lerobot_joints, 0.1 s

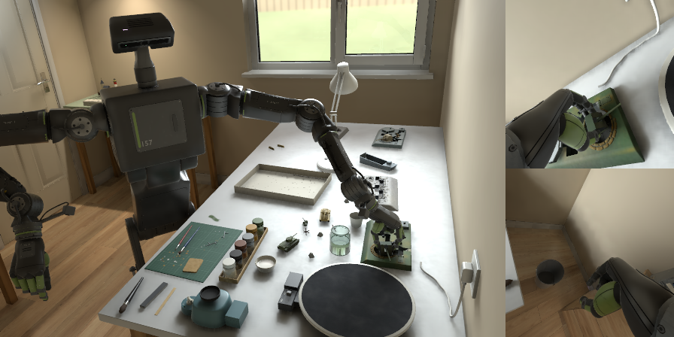R joints 9 99 -43 128 31 -41 78, 358 -399 902, -1 0 -100, 99 -17 -1, 12, tips 15 28 124, 15 66 125, 7 43 74, -10 40 66, -22 39 59. L joints 71 58 -109 63 50 -48 92, 517 562 793, -3 2 -100, -54 -84 0, 28, tips 16 -24 124, 25 -66 125, 7 -67 125, -10 -43 56, -22 -42 51. Torso joints 463. Base. Camera 1334 -228 1567, -84 36 -41, 42 90 -7
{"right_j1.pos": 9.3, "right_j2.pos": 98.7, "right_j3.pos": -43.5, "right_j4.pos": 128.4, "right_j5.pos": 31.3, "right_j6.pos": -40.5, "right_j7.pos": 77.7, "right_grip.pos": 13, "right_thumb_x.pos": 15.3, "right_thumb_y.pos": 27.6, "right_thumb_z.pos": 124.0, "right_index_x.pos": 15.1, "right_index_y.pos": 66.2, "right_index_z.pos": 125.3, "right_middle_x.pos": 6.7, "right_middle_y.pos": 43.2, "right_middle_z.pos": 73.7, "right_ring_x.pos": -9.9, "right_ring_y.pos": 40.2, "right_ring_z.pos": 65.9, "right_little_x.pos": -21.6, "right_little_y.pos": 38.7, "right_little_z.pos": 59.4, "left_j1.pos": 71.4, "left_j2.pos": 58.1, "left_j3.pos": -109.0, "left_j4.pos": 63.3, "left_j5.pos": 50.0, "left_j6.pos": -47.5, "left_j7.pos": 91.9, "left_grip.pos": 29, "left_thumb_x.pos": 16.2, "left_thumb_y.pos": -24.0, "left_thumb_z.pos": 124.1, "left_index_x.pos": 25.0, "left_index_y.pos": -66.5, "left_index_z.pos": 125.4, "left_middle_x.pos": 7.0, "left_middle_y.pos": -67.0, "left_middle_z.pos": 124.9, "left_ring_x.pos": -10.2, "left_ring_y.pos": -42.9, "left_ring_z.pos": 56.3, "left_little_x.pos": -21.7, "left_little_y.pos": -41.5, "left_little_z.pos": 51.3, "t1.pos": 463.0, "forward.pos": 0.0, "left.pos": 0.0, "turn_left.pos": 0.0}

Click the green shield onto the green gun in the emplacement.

{"right_j1.pos": 9.3, "right_j2.pos": 98.5, "right_j3.pos": -43.2, "right_j4.pos": 128.3, "right_j5.pos": 31.6, "right_j6.pos": -40.8, "right_j7.pos": 77.3, "right_grip.pos": 13, "right_thumb_x.pos": 15.4, "right_thumb_y.pos": 27.9, "right_thumb_z.pos": 124.0, "right_index_x.pos": 15.4, "right_index_y.pos": 65.8, "right_index_z.pos": 125.3, "right_middle_x.pos": 6.6, "right_middle_y.pos": 43.4, "right_middle_z.pos": 73.8, "right_ring_x.pos": -9.9, "right_ring_y.pos": 40.2, "right_ring_z.pos": 65.6, "right_little_x.pos": -21.4, "right_little_y.pos": 38.7, "right_little_z.pos": 59.5, "left_j1.pos": 70.4, "left_j2.pos": 57.5, "left_j3.pos": -108.9, "left_j4.pos": 62.0, "left_j5.pos": 50.3, "left_j6.pos": -46.3, "left_j7.pos": 92.0, "left_grip.pos": 14, "left_thumb_x.pos": 19.7, "left_thumb_y.pos": -58.2, "left_thumb_z.pos": 111.0, "left_index_x.pos": 21.9, "left_index_y.pos": -48.7, "left_index_z.pos": 119.4, "left_middle_x.pos": 5.2, "left_middle_y.pos": -50.3, "left_middle_z.pos": 117.9, "left_ring_x.pos": -10.6, "left_ring_y.pos": -42.5, "left_ring_z.pos": 55.7, "left_little_x.pos": -21.0, "left_little_y.pos": -40.7, "left_little_z.pos": 52.1, "t1.pos": 462.9, "forward.pos": -0.2, "left.pos": 0.0, "turn_left.pos": 0.0}
